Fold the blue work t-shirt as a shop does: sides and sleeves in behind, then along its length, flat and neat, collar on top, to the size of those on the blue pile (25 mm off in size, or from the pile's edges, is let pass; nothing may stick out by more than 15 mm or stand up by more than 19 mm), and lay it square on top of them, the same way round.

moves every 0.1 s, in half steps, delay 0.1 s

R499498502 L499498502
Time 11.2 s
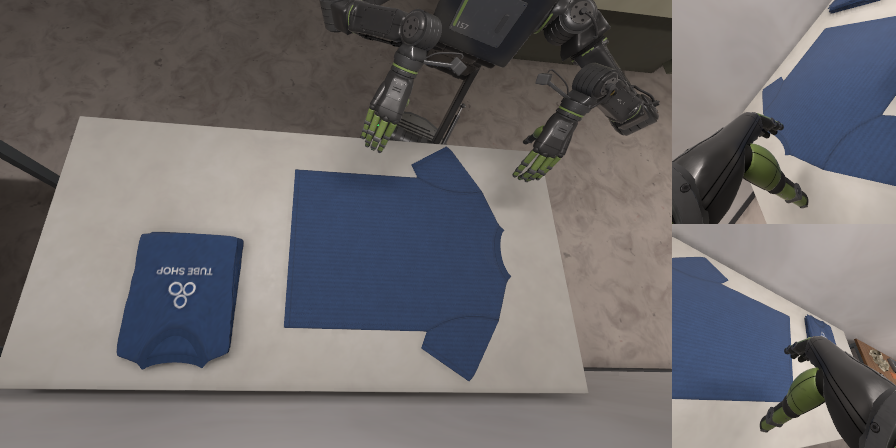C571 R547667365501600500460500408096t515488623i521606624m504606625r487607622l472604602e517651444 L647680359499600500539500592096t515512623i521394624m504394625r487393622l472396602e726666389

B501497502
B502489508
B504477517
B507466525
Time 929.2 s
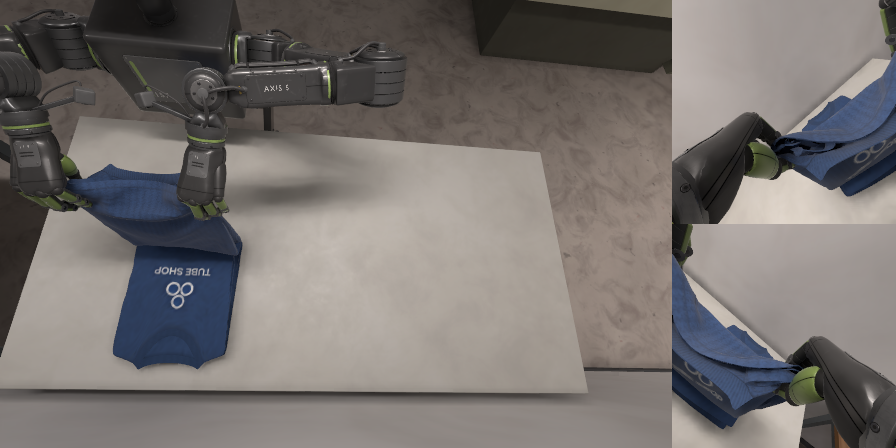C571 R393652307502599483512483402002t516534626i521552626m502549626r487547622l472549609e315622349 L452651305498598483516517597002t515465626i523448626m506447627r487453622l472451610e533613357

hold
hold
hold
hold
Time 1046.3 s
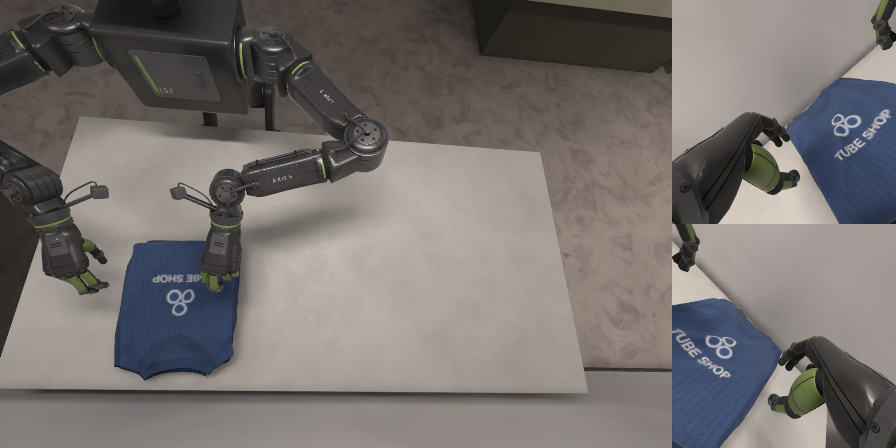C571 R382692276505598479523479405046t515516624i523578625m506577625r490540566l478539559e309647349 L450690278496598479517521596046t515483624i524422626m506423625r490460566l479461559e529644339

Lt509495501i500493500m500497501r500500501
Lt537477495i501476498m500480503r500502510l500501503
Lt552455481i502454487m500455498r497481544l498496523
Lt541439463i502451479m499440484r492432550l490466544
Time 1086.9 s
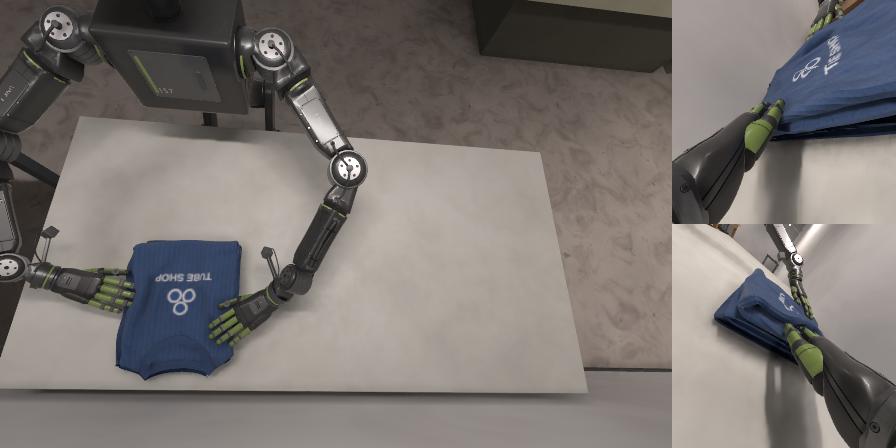C571 R370735273533594492591466478029t555604574i527644597m504653602r482644598l460623585e316676347 L459733255476596484580529552030t556396574i527357596m504346602r482355597l460377586e523672338

Lm500502502
hold
hold
Lm500502501
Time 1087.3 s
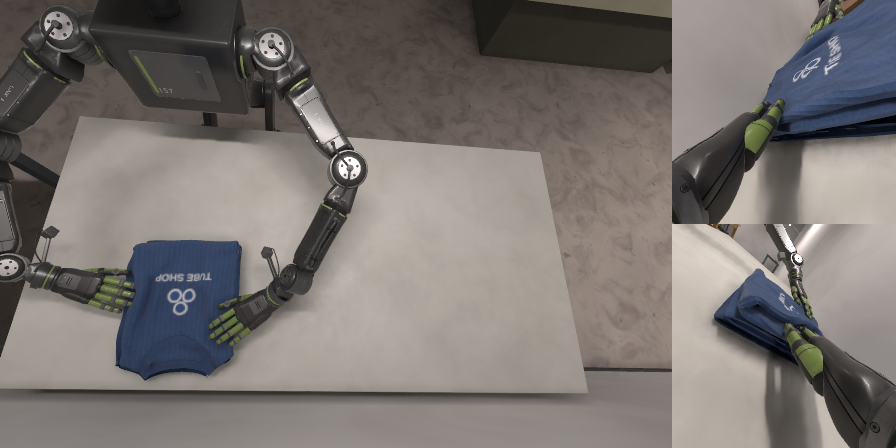C571 R370735273533594492591466478029t555604574i527644597m504653602r482644598l460623585e316676347 L459732255476596484580529552029t556396574i527357596m504349605r483356598l460377586e523672338

hold
Lm500501500
Lm500501499r500501502
Lm500501498
Lm500500497
Lm500497493
Lm500497495r500501501
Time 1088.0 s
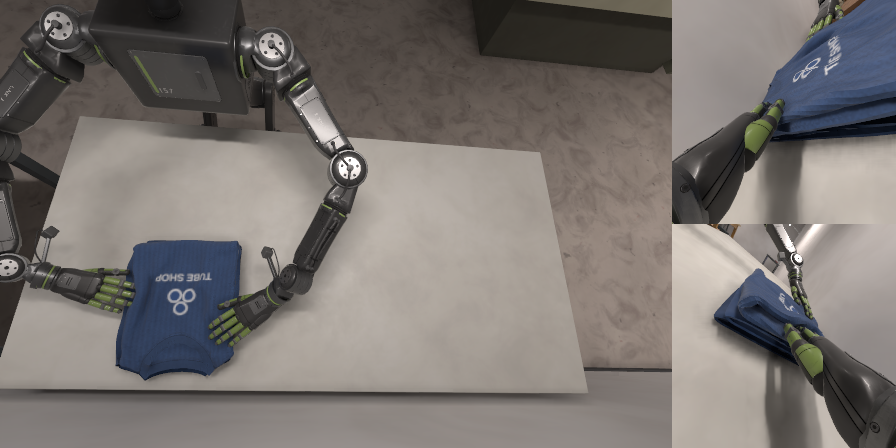C571 R370735273533594492591466478029t555604574i527644597m504653602r482644598l460623585e316676347 L459733255476596484580529552029t556396574i527357596m504348601r482355598l460377586e523673338

Lm500497496
Lm500498500
Lm500499501r500502502
Li500500501m500502503
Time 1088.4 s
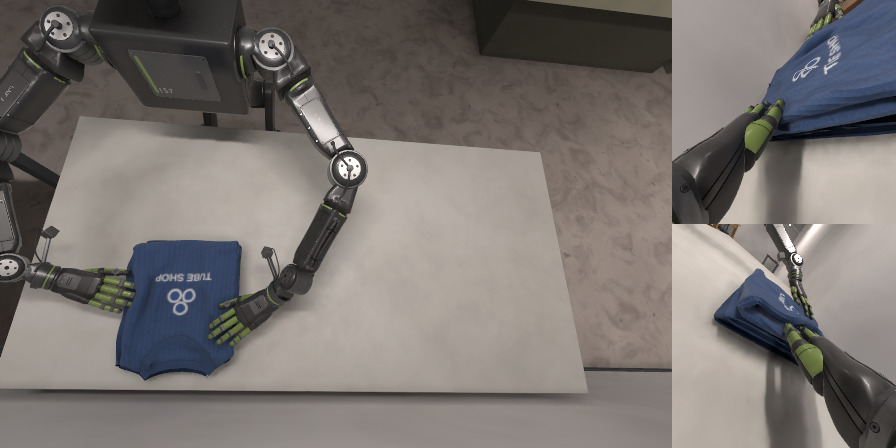C571 R370735273533594492591466478029t555604574i527644597m504653602r482644598l460623585e316676347 L459733255476596484580529552032t556396574i527357596m504343597r482354597l460377586e523672338

Lm500504505r501503502
R502498501
R504500501
R508502503499500497500 Lr501502503
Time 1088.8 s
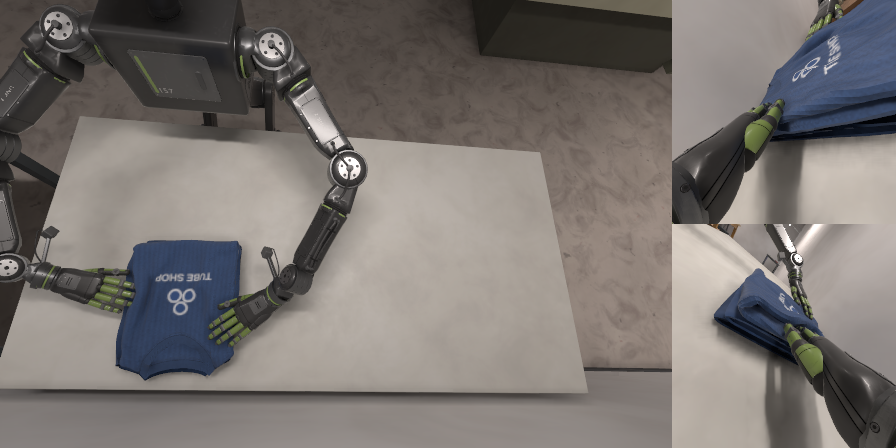C571 R370735272534594492591466478029t555604574i527644597m504653602r482644598l460623585e317676347 L459733255476596484580528552030t556396574i527356597m504346601r482355597l460377586e523672338

R508502503 Lm500501502
R508502501
R508502501499500497500
R508502503 Lm500502502
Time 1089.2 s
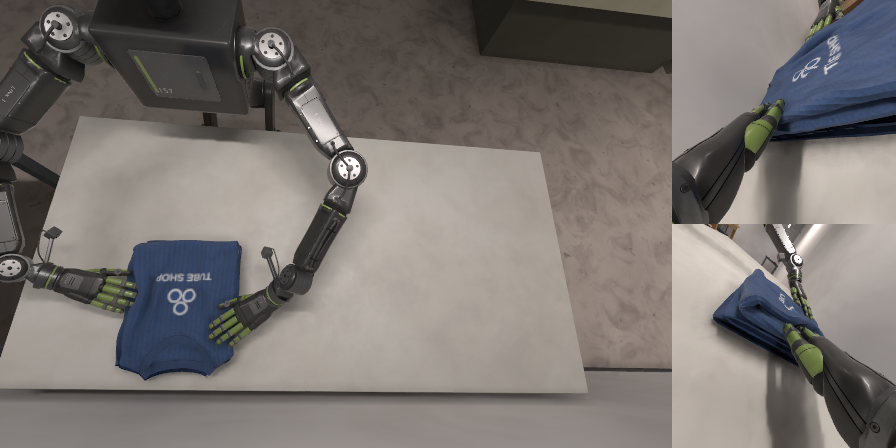C571 R372736272535593491591464478029t555604574i527644597m504653602r482644598l460623585e317677347 L459733255476596484580529552030t556396574i527356597m504346601r482355597l460377586e523672338

R509500503501500498500m500501500
R512498502
R512498502
R512498502m500499501
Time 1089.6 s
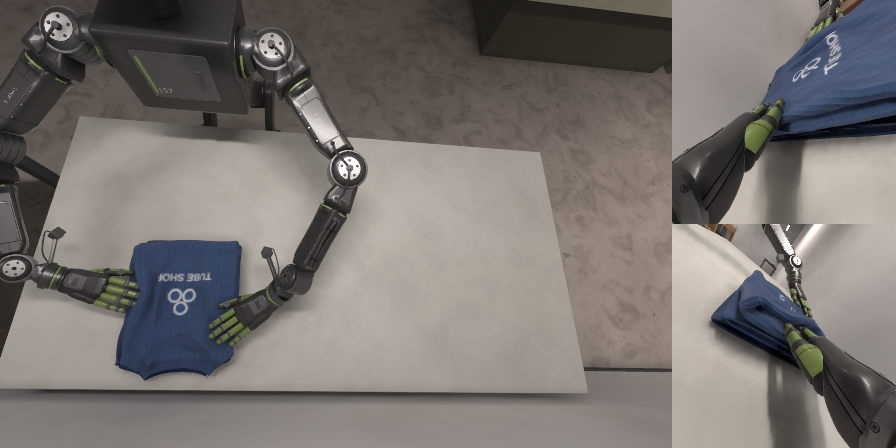C571 R374737273537593491590462478030t555604574i527644597m504654601r482644598l460623585e318678347 L459733255476596484580529552030t556396574i527356597m504346602r482355598l460377586e523672338

R512498502
R512498502 Lm500502502
R512498502m500500499
R509498503 Lr500502502
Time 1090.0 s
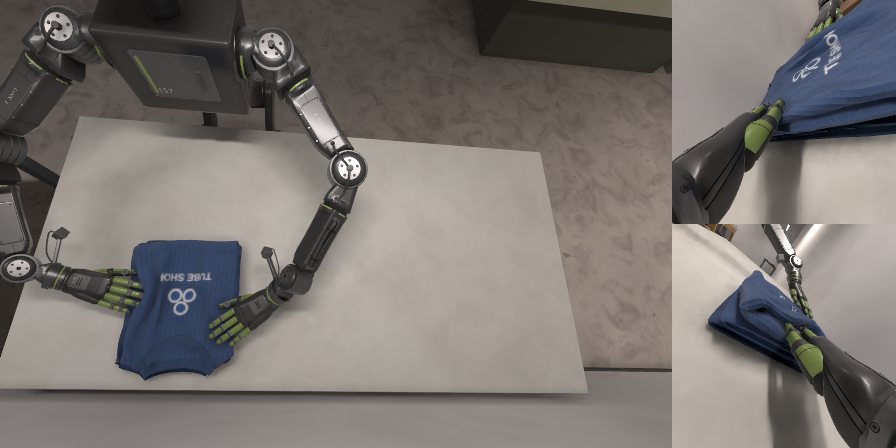C571 R376737273537593491590462478030t555604574i527644597m504654602r482644598l460623585e318678347 L459733255476596484580529552030t556396574i527356597m504347602r482355598l460377586e523672338

R508498503
hold
hold
Rm500499501
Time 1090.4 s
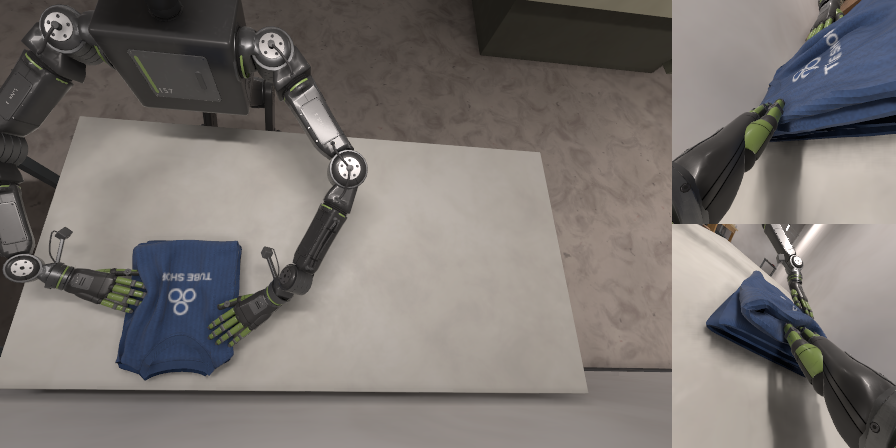C571 R377737273537593491590462478029t555604574i527644597m504653601r482644598l460623585e318678347 L459733255476596484580529552030t556396574i527356597m504347602r482355597l460377586e523672338

hold
Li501501500
Rm501500501
R499496502498500499500 Lm500501502r501501502
R499492502 Li500500499
R501490503
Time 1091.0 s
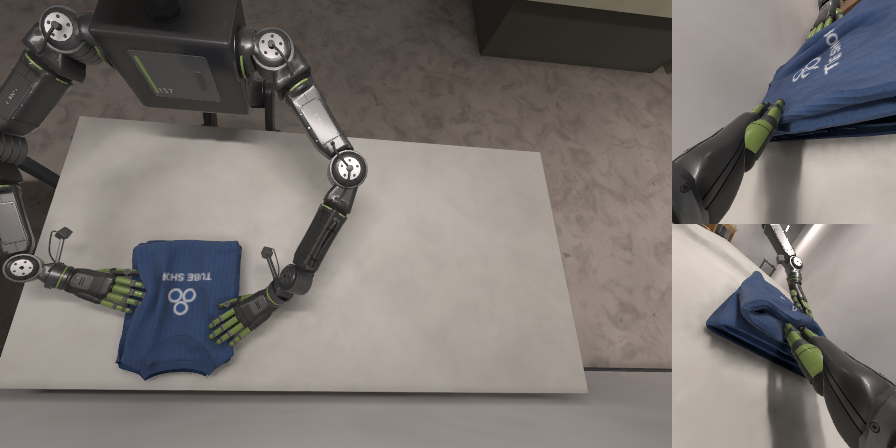C571 R377736273537592491590462478030t555604574i527644597m505654602r482644598l460623585e318678347 L459733255476596484580529552030t556396574i527357597m504346602r482355597l460377586e523672338

R502490501499500497500 Li499500500
R500490500 Li499501502m500501501
R497492501501500498500 Lr500502502
R497492501499500497500 Li500500501
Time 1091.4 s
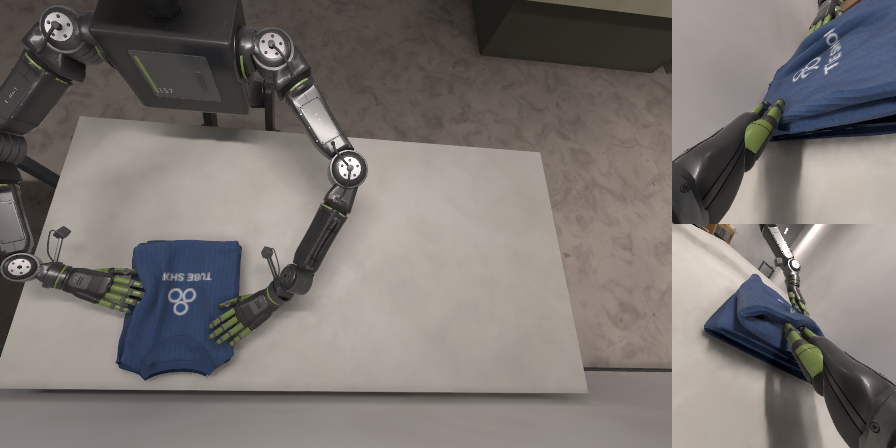C571 R377734272539592491589460478029t555604574i527644597m505653602r482644598l460623585e318678347 L459733255476596484580529552030t556396574i527358597m504346602r482355598l460377586e523672338

R497494501499500497500 Li500499500m500502501
R495494502m499500500 Li500499499
R489496502
R480498502
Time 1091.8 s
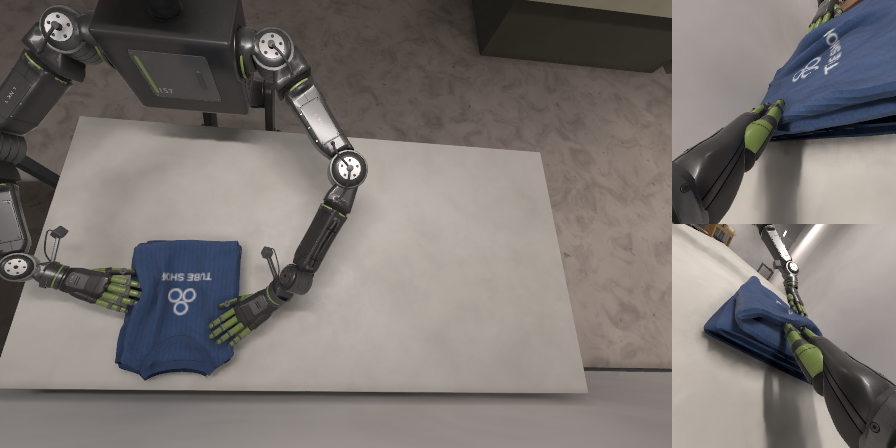C571 R376734272539591490589459478029t555604574i527644597m504653602r482644598l460623585e317678348 L459733255476596484580529552030t556396574i527356597m504347601r482355598l460377586e523672338

R477498500
R475496500
R474496501 Lm500501502
R476498502 Li500500501
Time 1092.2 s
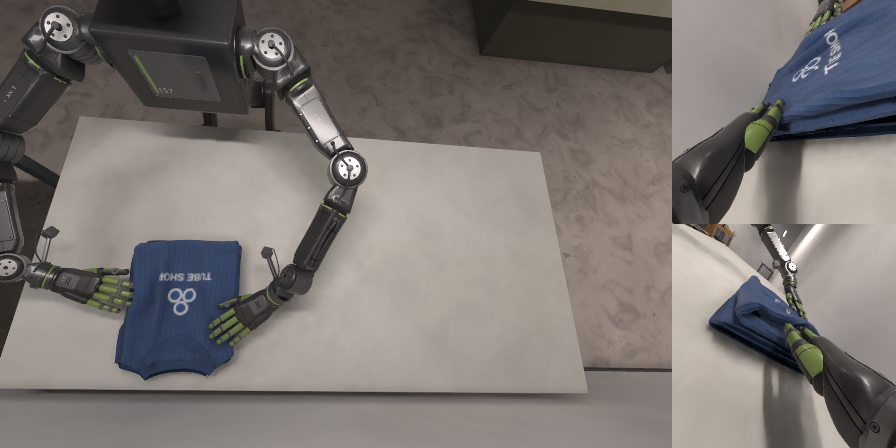C571 R370733272539591490589459478029t555604574i527644597m504653602r482644598l460623585e316678349 L459733255476596484580529552030t556396574i527356596m504347601r482355598l460377586e523672338

R482500502
hold
Li500500499
Li500499498
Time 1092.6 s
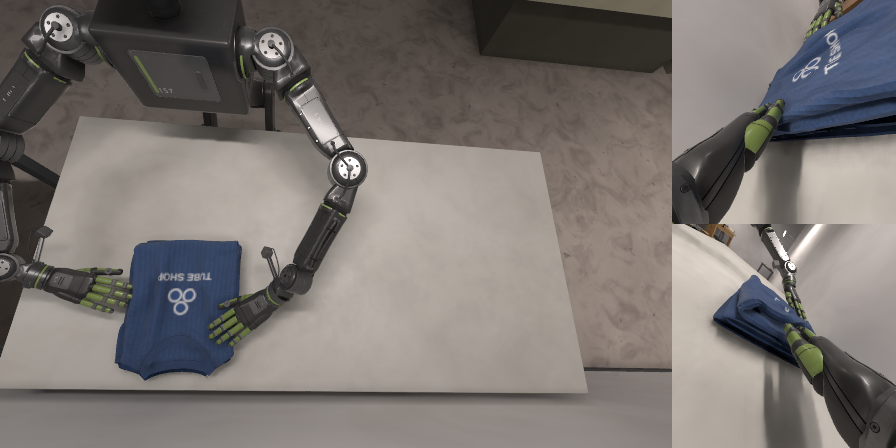C571 R368734272540591490589459478029t555604574i527644597m504653602r482644598l460623585e316678349 L459733255476596484580529552030t556396574i527356597m504347602r482355598l460377586e523672338

hold
Li500499497
hold
R497498501 Lr501502501
R493498502 Li500498496
R489498500 Li501498496
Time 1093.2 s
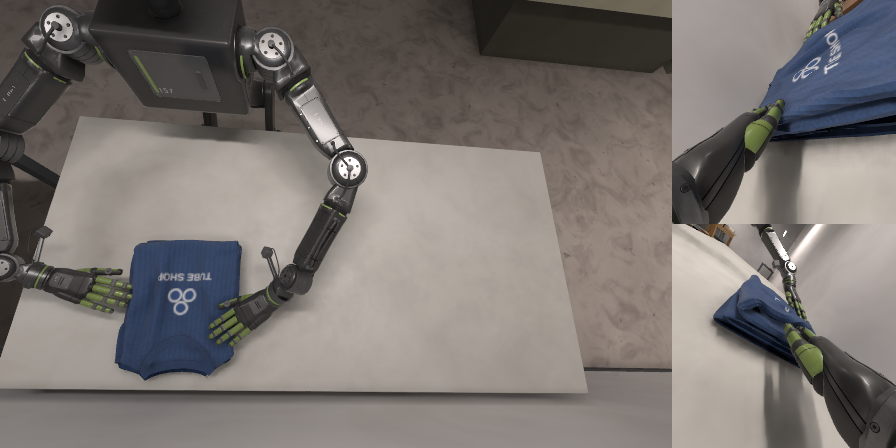C571 R367734272539591490589459478029t555604574i527644597m504653602r482644598l460623585e316678349 L459733255476596484580529552029t556396574i527357598m504347602r483355597l460377586e523672338

R487498502 Li501498495
R485498501 Li501497493r501502502
R482498502 Li500497493r501502503
R482498502 Li500500501r500502503
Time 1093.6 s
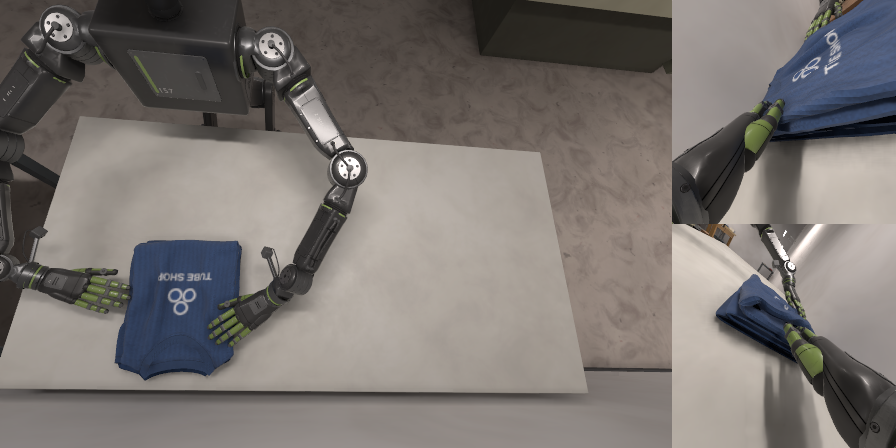C571 R363734272540591490589459478029t555604574i527644597m504653602r482644598l460623585e316678349 L459733255476596484580529552031t556396574i527354592m504347602r483355597l460377586e523672338

R480498502 Li500499501
R480498502 Li500501503
R481498500 Li499503504
R481496500501500503500
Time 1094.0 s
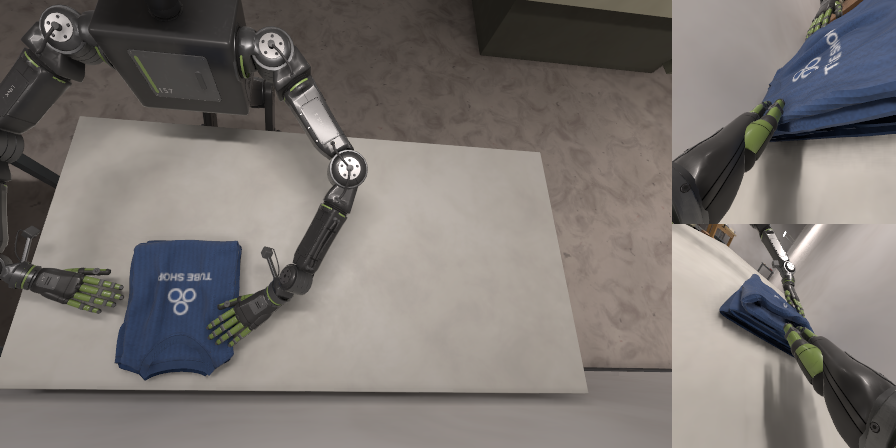C571 R359734272540591490589459478029t555604574i527644597m504653602r482644598l460623585e316678349 L459733255476596484580529552031t556396574i527355595m504347602r482355597l460377586e523672338

R483494500501500504500
R485494501
R487494500501500503500
R487494500
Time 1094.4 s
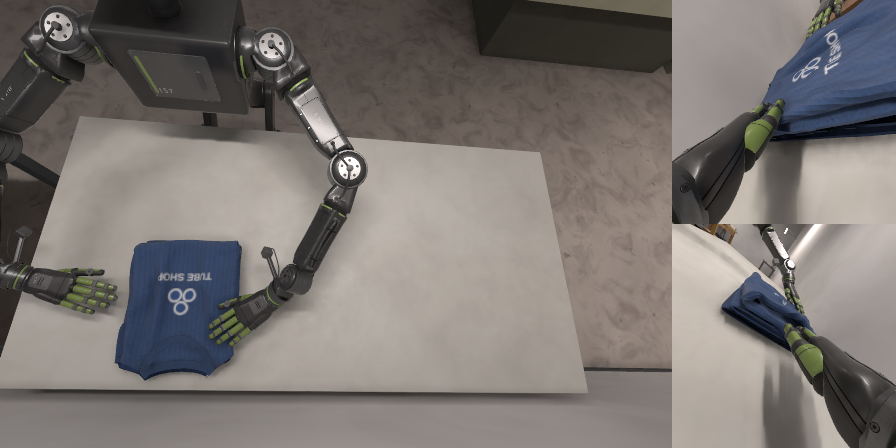C571 R355733272537592491590461478029t555604574i527644597m504653602r482644598l460623585e316677349 L459733255476596484580529552030t556396574i526357597m504347602r482355597l460377586e523672338

R489496500499500502500
R491496501499500502500 Lr501501502
hold
hold
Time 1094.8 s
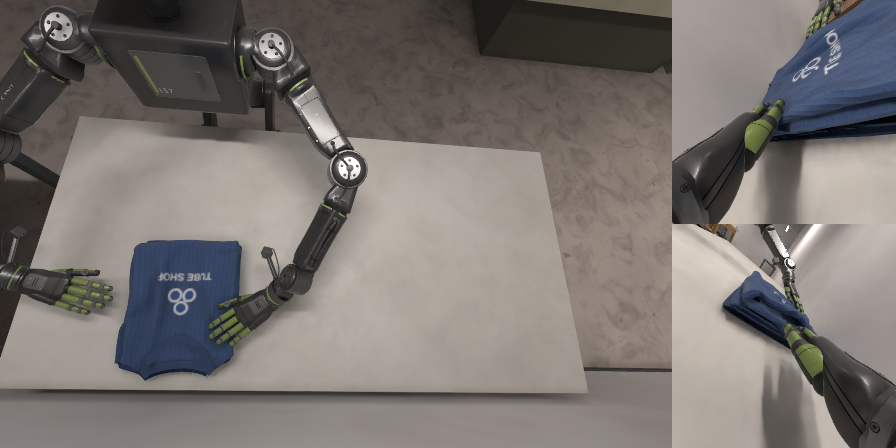C571 R353733272537593491590462478029t555604574i527644597m504653602r482644598l460623585e316677348 L459733255476596484580529552030t556396574i526357597m504347602r483355597l460377586e523672338

Lm500502502r500502502
hold
R501496503500502500500
R501492503501504503500
R499488504501508504500
R498484506501510504500e479480512 Lm500501501
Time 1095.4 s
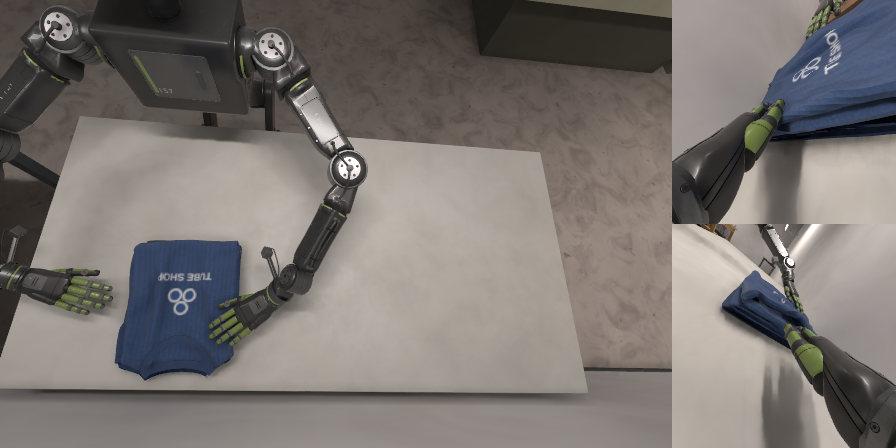C571 R353732272535593491590464476029t555604574i527644597m504653602r482644598l460623585e314676350 L459733255476596484580529552030t556396574i526357597m504347602r482355598l460377586e523672338

R497482508502512505500e478480515
R498480506502514505500
R500478506502516507500
R502474507502516507500
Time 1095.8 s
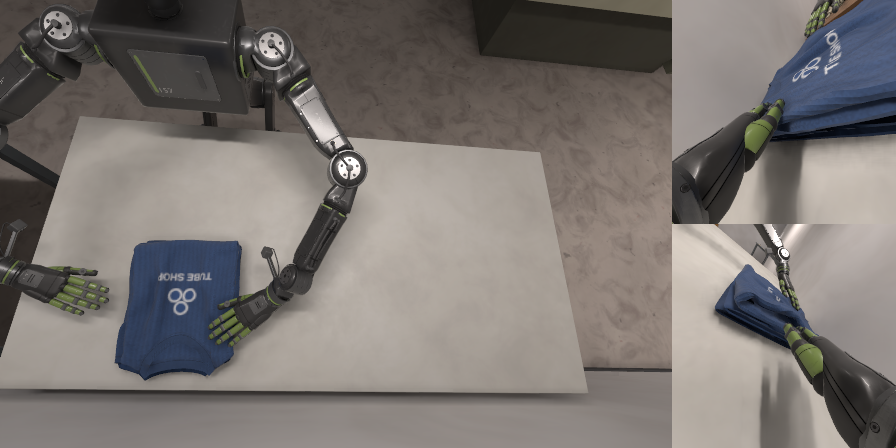C571 R352729273530595489589468467029t555604574i527644597m504653602r482644598l460623585e308671355 L459733255476596484580529552030t556396574i526357597m504347602r482355598l460377586e523672338

R504472508502516505500
R504470508504516506500
R504468506504518508500
R504468506505522510500
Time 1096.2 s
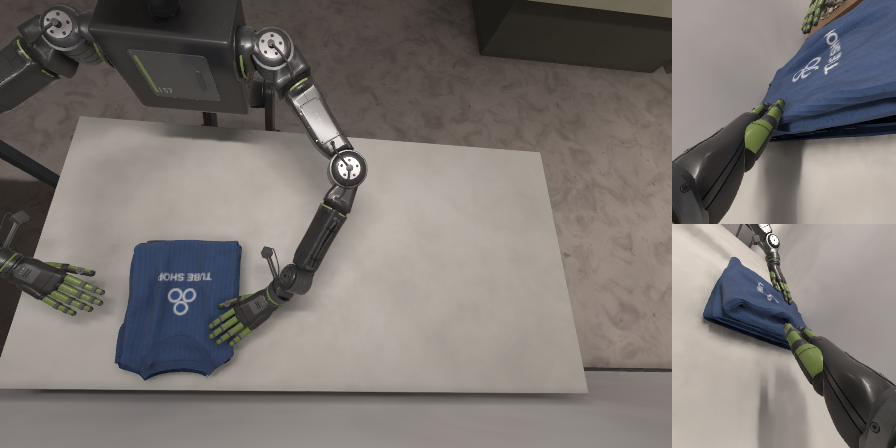C571 R353723274524596488585473455029t555604574i527644597m504653602r482644598l460623585e303666359 L459733255476596484580529552030t556396574i526357597m504347602r482355598l460377586e523672338

R509464505507524509500 Lm500501502
R516462502507528509500
R524462498509532510500e499454491
R533460497509532510500e507452481
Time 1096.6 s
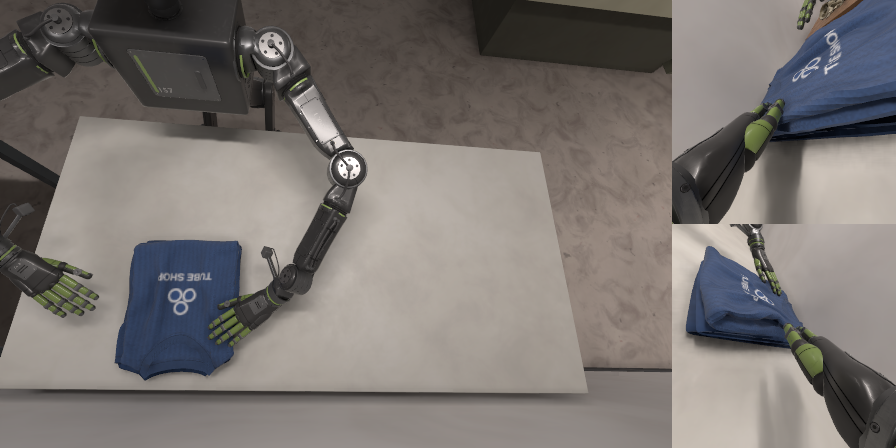C571 R355716274514598490576483437029t555604574i527644597m504653602r482644598l460623585e301657360 L459733255476596484580529552030t556396574i526357597m504346602r482355598l460377586e523672338

R538460494510532508500e509454480
R541462493510530508500 Lm500501501r501502501
R541462493510528508500
R541460493508526507500
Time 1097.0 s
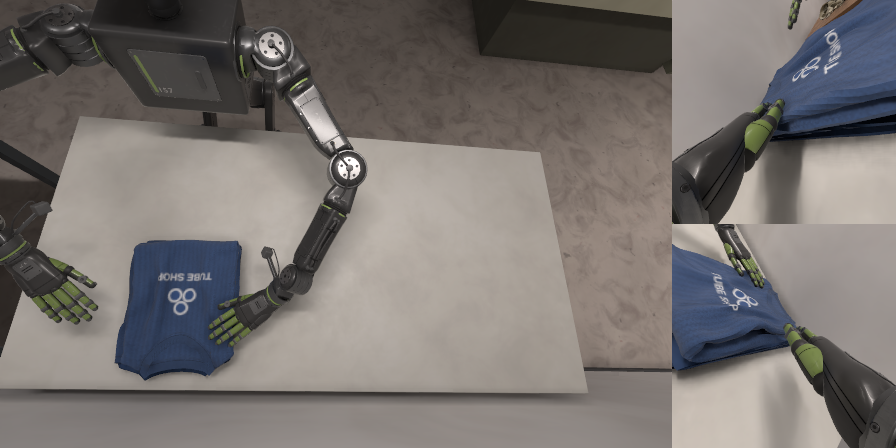C571 R363708272506600495560492420029t555604574i527644597m504653602r482644598l460623585e304648354 L459733255476596484580529552030t556396574i526357597m504346602r483355597l460377586e523672338

R536466494506524506500 Lr500501502
R532470492504520506500 Lm500502501r500502503
R527478497505514504500 Lr500502503
R513488498501508503500
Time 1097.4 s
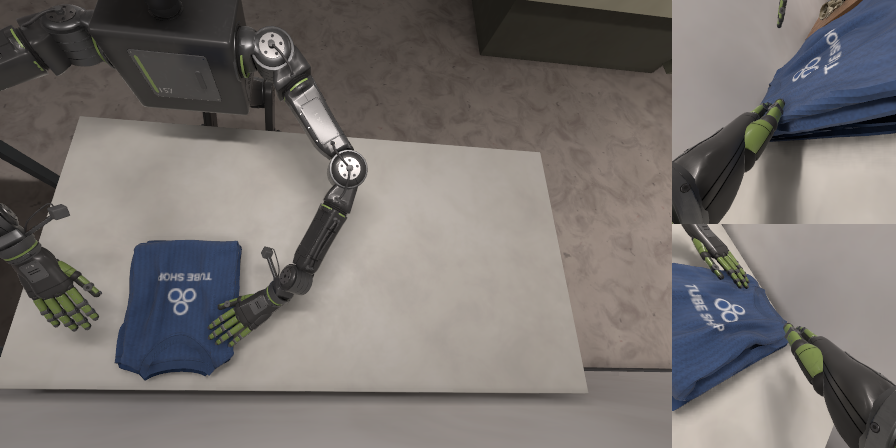C571 R370701270500600499546499411029t555604574i527644597m504653602r482644598l460623585e309643349 L459733255476596484580529552030t556396574i526357597m504347602r482355597l460377586e523672338

R504494501
R499498504500500500500
hold
Lm500501502
